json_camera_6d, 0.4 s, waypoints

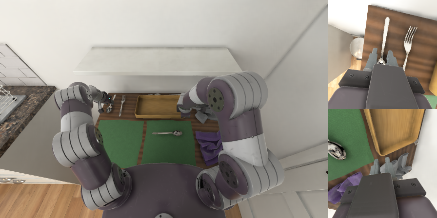R 129 19 736, 15 23 96, 1 -97 23, 18. L -396 -47 871, 0 19 98, 100 1 0, 30. Base. Head 0 52. Camera 695, 0 -61 -79
{"right": {"position": [0.129, 0.019, 0.736], "rotation": [-0.989, 0.023, 0.144, 0.011, -0.972, 0.233], "gripper": 0.018}, "left": {"position": [-0.396, -0.047, 0.871], "rotation": [0.009, -0.982, 0.191, 1.000, 0.009, -0.004], "gripper": 0.030}, "base": [0.000, 0.000, 0.000], "head": [0.001, 0.908]}

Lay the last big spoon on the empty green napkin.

{"right": {"position": [0.129, 0.019, 0.736], "rotation": [-0.990, 0.026, 0.137, 0.008, -0.970, 0.243], "gripper": 0.018}, "left": {"position": [-0.396, -0.053, 0.883], "rotation": [0.009, -0.983, 0.186, 1.000, 0.008, -0.003], "gripper": 0.030}, "base": [0.000, 0.000, 0.000], "head": [0.001, 0.908]}
